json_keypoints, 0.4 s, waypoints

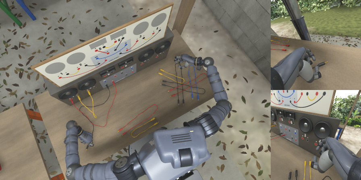R 508 -405 204, 14 57 -81, 93 21 31, 11, tips 17 29 106, 18 65 108, 6 43 74, -10 40 66, -22 40 59. L 315 456 33, -28 30 -91, 74 67 0, 11, tips 18 -28 106, 17 -66 108, 6 -43 74, -10 -41 66, -21 -39 60. Base. Camera 171 118 1355, 25 -13 -96, -47 -88 0
{"right": {"points": [491.5, -473.6, 301.2, 494.2, -408.1, 199.5, 522.6, -401.7, 209.0], "thumb": [17.4, 28.9, 106.2], "index": [17.5, 65.5, 107.9], "middle": [6.2, 43.4, 74.0], "ring": [-10.1, 40.2, 66.2], "little": [-21.6, 39.5, 59.3]}, "left": {"points": [347.9, 419.8, 142.5, 326.3, 466.5, 33.0, 303.1, 445.6, 33.1], "thumb": [17.6, -28.4, 106.5], "index": [17.4, -65.8, 107.8], "middle": [6.2, -43.5, 74.1], "ring": [-9.7, -40.6, 65.9], "little": [-21.4, -38.9, 59.5]}, "base": [0.0, 0.0, 0.000]}

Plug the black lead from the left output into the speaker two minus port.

{"right": {"points": [491.5, -473.8, 301.1, 494.1, -408.2, 199.4, 522.8, -401.8, 209.0], "thumb": [17.1, 28.5, 106.8], "index": [16.8, 65.6, 108.0], "middle": [6.4, 43.5, 74.4], "ring": [-10.2, 40.3, 66.0], "little": [-21.1, 39.5, 59.7]}, "left": {"points": [337.6, 430.7, 104.9, 316.0, 477.5, -4.6, 292.6, 456.4, -4.5], "thumb": [17.6, -28.6, 106.4], "index": [17.4, -65.7, 108.3], "middle": [6.1, -43.1, 74.4], "ring": [-9.7, -40.0, 65.3], "little": [-20.8, -38.8, 59.5]}, "base": [0.2, 0.0, 0.000]}
